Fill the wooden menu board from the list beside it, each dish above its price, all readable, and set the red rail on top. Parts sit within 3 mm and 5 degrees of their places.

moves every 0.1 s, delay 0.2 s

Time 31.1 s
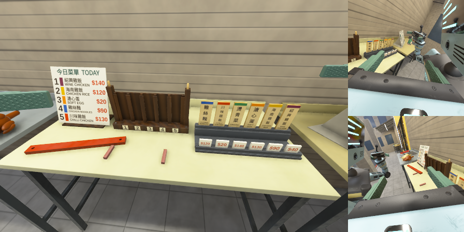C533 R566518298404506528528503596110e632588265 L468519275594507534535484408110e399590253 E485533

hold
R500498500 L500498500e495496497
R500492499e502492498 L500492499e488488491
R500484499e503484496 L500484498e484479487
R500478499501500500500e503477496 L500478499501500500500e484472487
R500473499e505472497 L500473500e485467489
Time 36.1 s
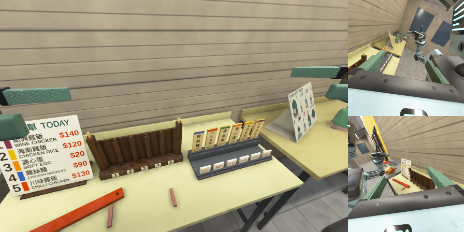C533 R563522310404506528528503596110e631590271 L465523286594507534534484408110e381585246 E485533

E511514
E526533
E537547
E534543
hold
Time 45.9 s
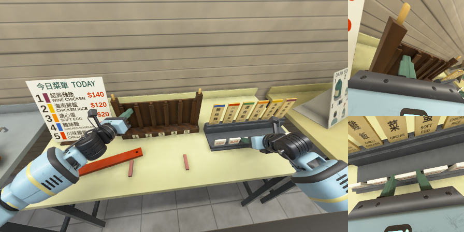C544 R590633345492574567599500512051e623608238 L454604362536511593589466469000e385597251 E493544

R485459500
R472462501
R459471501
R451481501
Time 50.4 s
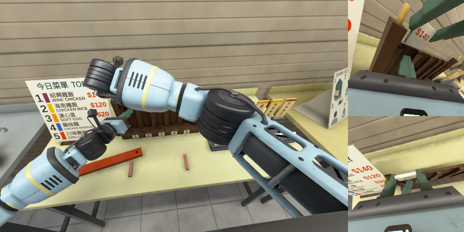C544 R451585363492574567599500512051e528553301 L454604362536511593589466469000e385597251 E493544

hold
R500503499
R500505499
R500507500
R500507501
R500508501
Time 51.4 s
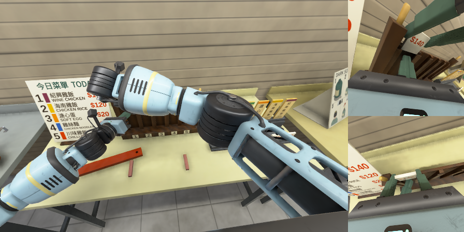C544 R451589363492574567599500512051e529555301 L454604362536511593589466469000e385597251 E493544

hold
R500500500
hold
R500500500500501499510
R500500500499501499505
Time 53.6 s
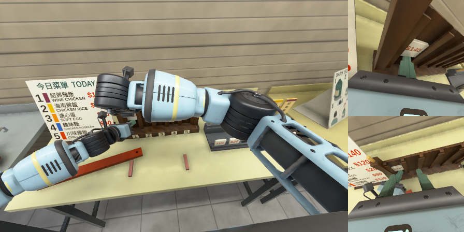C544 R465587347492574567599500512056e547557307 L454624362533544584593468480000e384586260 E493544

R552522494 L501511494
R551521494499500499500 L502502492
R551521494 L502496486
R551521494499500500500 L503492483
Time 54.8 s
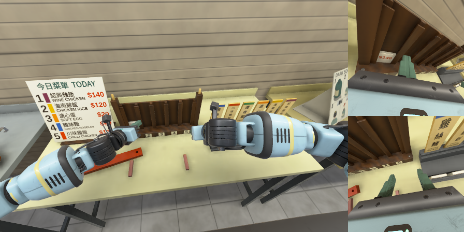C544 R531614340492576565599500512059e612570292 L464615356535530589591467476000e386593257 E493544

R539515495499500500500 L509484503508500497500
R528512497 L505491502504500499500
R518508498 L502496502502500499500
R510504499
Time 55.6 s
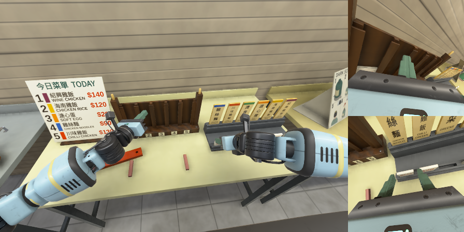C544 R556624337492576564599500512059e632568274 L471603359536510593589465469000e393600257 E493544

hold
R499503502 L500500503500500501500
R498507505 L500500507
R497513507 L500500510
R498516508e493505506 L499500511
R499516506500501500500 L499500509
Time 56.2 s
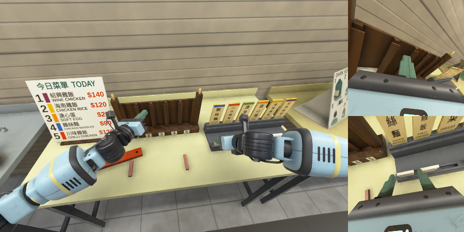C544 R556625339492576564599500512059e631569274 L471604360536511593589466469000e393599258 E493544

R499513505 L500500505
R500511502
R500506501
R500503501
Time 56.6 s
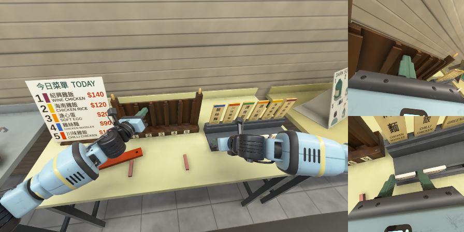C544 R555632341493576564599500511059e629571276 L471604364536511593589466469000e394599260 E493544

hold
hold
R500500500500500500481
hold
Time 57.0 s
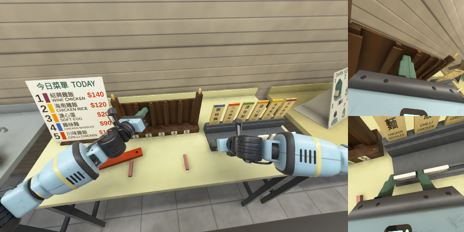C544 R555634342493576564599500511059e628572276 L471604364536511593589466469000e394599260 E493544

hold
hold
hold
hold
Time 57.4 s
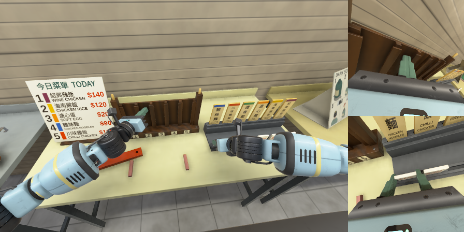C544 R555634342492576564599500511051e628572276 L471604364536511593589466469000e394599260 E493544

R500493500
R500485500
R499471500
R496461500
R485456502e493483514
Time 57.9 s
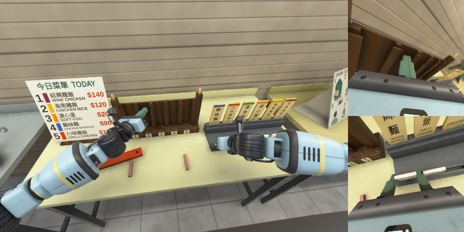C544 R555629342493577564599500511051e629571276 L471604364536511593589466469000e394599260 E493544

R471460503
R458468505
R451475506
R448479506
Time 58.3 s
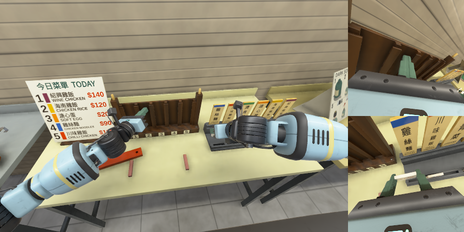C544 R546612343492576564599500511051e626565282 L471604364536511593589466469000e394599260 E493544

R448479505e454495533
R448479505500499500500
R448479505
R449480505
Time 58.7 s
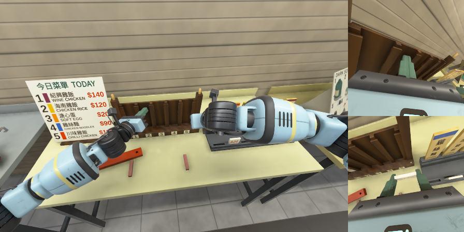C544 R524602345493576564599500511051e608565296 L471604364536511593589466469000e394599260 E493544

R449478505
R448479505e448488515
R448479505e447485512
R449479506e448485508
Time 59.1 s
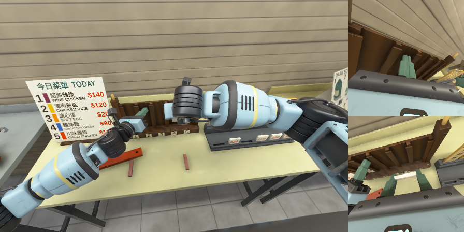C544 R502593347492577564599500512051e586562306 L471604364536511593589466469000e394599260 E493544

R449479506
R451480510
R455482516
R468488525
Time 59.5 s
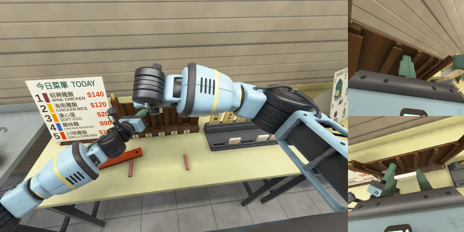C544 R480584349493577563599500512051e564555309 L471603364536511593589466469000e394599260 E493544

R481495532 L500500501
R491504531
R496510524
R500512513
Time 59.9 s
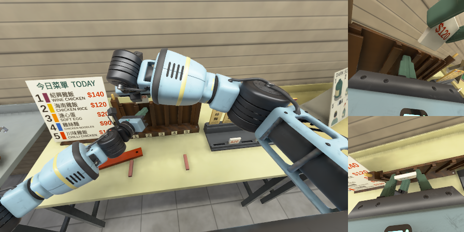C544 R468580359493577563599500512051e548551308 L471603364536511593589466469000e394598260 E493544

R501509505
hold
hold
hold
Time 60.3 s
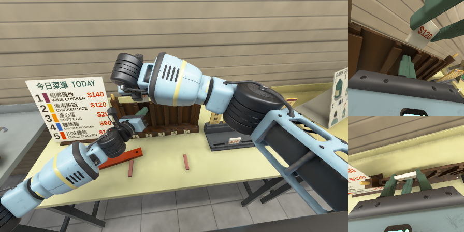C544 R467584364492577564599500512051e545552307 L471603364536511593589466469000e394598260 E493544

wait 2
R500503502
R500506503
R500507502
R500506501
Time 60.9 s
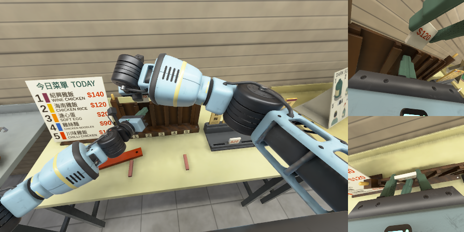C544 R467585365492577564599500512051e545553307 L471603364536511593589466469000e394598260 E493544

R500506501
R500507502
R500508501
R500509500
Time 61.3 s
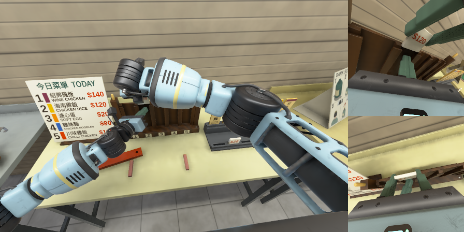C544 R467588365492577564599500512051e545554307 L471603364536511593589466469000e394598260 E493544

R500508500
R500506500500501500510
R500503500500501500506
hold
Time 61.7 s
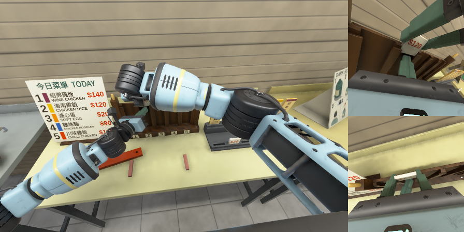C544 R467591365492577564599500512051e545556307 L471603364536511593589466469000e394598260 E493544

hold
hold
hold
hold
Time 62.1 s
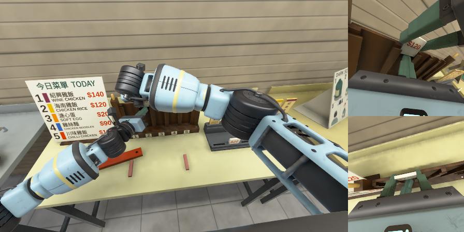C544 R467592365493577564599500511054e545556307 L471603364536511593589466469000e394598260 E493544

hold
R501496495 L500507500497500501500
R502492488 L500514499494500503500
R504485477 L499523499490500505500
R507482468 L500532499486500506500
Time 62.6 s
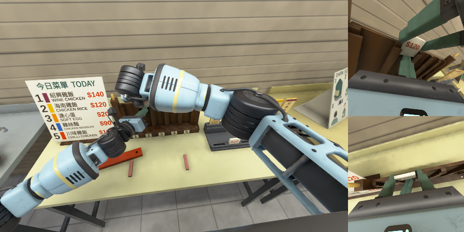C544 R467591364493577564599500511057e545556307 L471605364536512592589466470000e394598260 E493544

R522489469 L500535500484499506500
R538501476500500500500 L500535499484500506500
R548512485 L501534499484500506500
R551518491500500500500 L500532500485500506500
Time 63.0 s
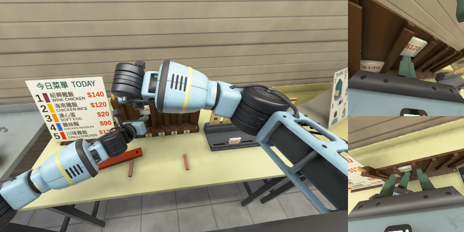C544 R472585353493576564599500512057e553555309 L471617364534532589592468476000e394593265 E493544

R552520494 L500525499490500504500
R552521494500500500500e553510492 L499517497495500502500
R551521493 L501509494
R551520494501500500500 L501503491499500500500
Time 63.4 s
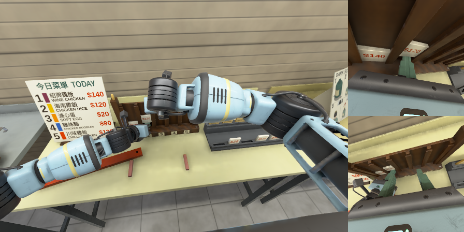C544 R493591348492576565599500512057e574560308 L470630363531551580594471482000e395588270 E493544

R551521494 L502498486
R551520494500500500503 L503492483501500500500
R551520494e549504474 L508483487505500498500
R551520494e547501471 L513475493509500496500
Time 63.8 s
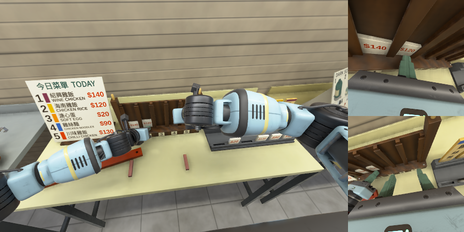C544 R515600346492575566599501512057e597565302 L471632359531553579594471483000e394589268 E493544

R551520494501500500500e545500468 L518469500513500495500
R551520494e543500465 L521467506515500494500
R551520494e540499462 L522466508516500494500
R551520494e536495461 L521466508516500494500
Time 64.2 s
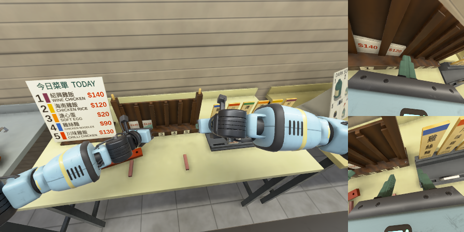C544 R537609344492575566599501512060e617566290 L476622356533542585593469479000e394592266 E493544

R550519495e532492461 L518471507514500495500
R548518495501500500500e528492462 L514477505511500495500
R539515495e521493469 L510484503508500497500
R529512496 L506492502505500498500
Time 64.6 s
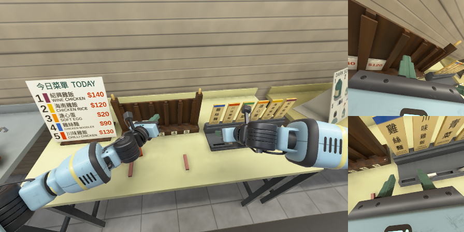C544 R558618342491575566599501512060e633564273 L485609359535519592590467472000e401598266 E493544

R518506499 L502495502
R510504499
R504502499
R501501500
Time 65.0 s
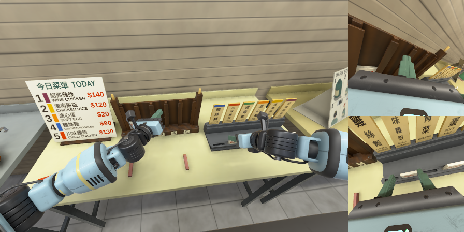C544 R572623340491574567599501512060e640562263 L488604360536510593589466469000e404601266 E493544

hold
hold
hold
R499503502 L499500503
R499507504500500499500 L499499507
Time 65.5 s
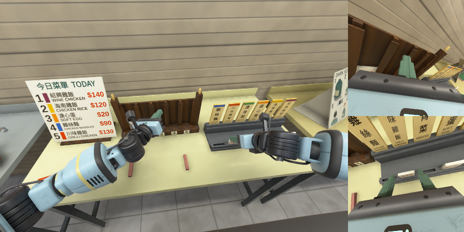C544 R573623340491574567599501512060e640561262 L488604360536510593589466469000e404601266 E493544

R499513506 L499499511
R499517507 L499499512
R500518506 L499500509
R500515504 L500500505
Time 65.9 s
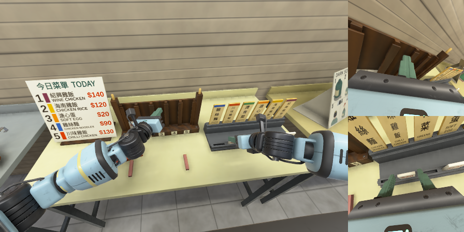C544 R572627342492574567599500512060e639563264 L487604364536510593589466469000e405600267 E493544

R500510502 L500500502
R499505501
R499502501
hold
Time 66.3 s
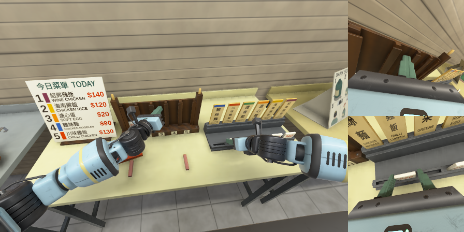C544 R572633344492574567599500512060e637566265 L487603366536510593589466469000e406599268 E493544

hold
R500500500500500500480
hold
hold
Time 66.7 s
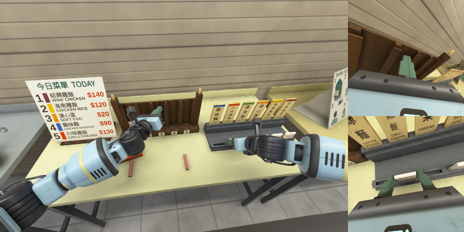C544 R572633344492574567599500512060e637566266 L487603366536510593589466469000e406599268 E493544

hold
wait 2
R500493500
R500485500
R500471501
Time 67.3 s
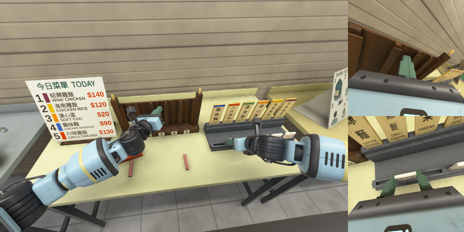C544 R572633344492574567599500512051e637566266 L487603366536510593589466469000e406599268 E493544

R496460501e503484500
R484456502e497486510
R470460503
R458469504
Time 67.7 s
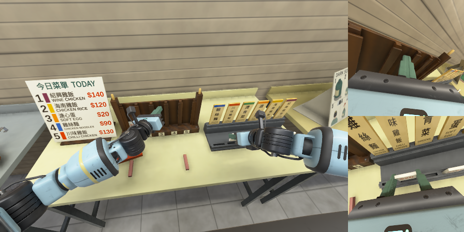C544 R571622344492574567599500512051e638562265 L487603366536510593589466469000e406599268 E493544

R451475505
R448479506e465502542
R448480506
R448479506
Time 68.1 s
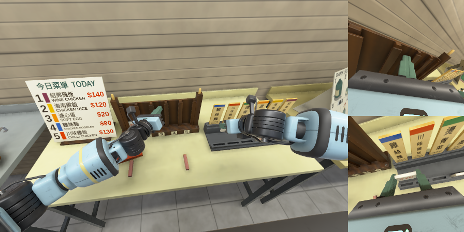C544 R555607345492574567599500512051e631561277 L487603366536510593589466469000e406599268 E493544

R448480505
R448479505e454494533
R448479505e453490529
R448479505500500501500
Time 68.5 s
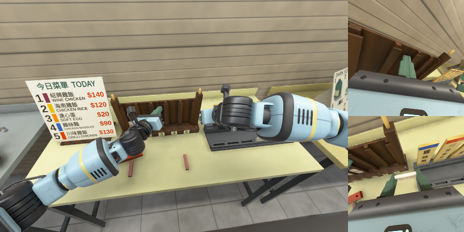C544 R533599347492574567599499512051e613562294 L487604366536510593589466469000e406599268 E493544

R449479506
R449479505
R449479506500500500500
R450480510
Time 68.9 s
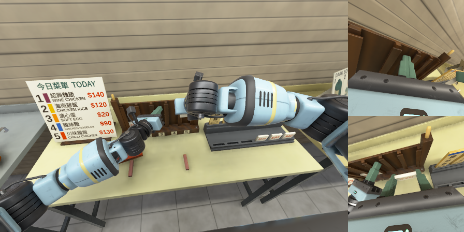C544 R511590350492574566599500512051e592558305 L487604366536510593589466469000e406600268 E493544

R455483516
R468488525e466488503
R481495532
R491504530
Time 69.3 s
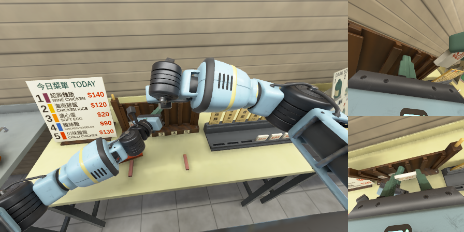C544 R490581354492575566599500512051e571553310 L487604366536510593589466469000e406600268 E493544

R496510523
R500511514
R501509506
L500500500
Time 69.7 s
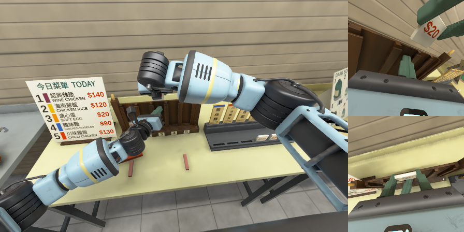C544 R483582365492575566599500512051e563552310 L487604366536510593589466469000e406600268 E493544

hold
hold
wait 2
R500503501
R499506501
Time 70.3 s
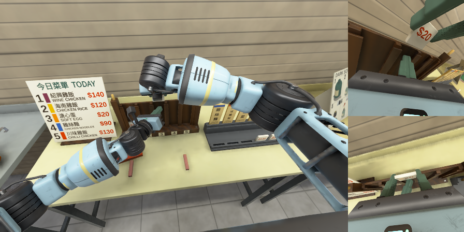C544 R484584367492574566599500512051e563553310 L487604366536510593589466469000e406600268 E493544

R499508501
R499507501
R500506501
R500506501
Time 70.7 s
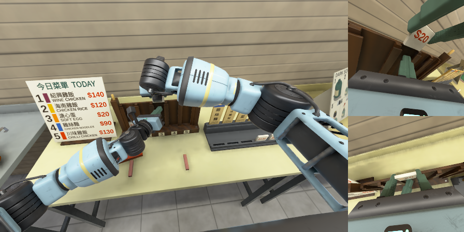C544 R483586367492574566599500512051e562554310 L487604366536510593589466469000e406600268 E493544

R500508501
R500510500
R500509500
R500506500500500500510
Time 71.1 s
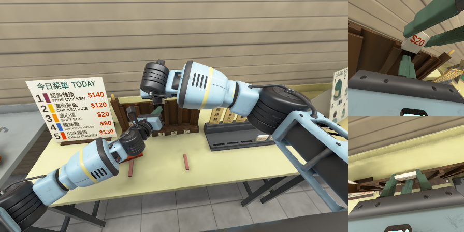C544 R483589368492574566599500512051e562556309 L487604366536510593589466469000e406600268 E493544

R500503500500500500506
hold
hold
hold
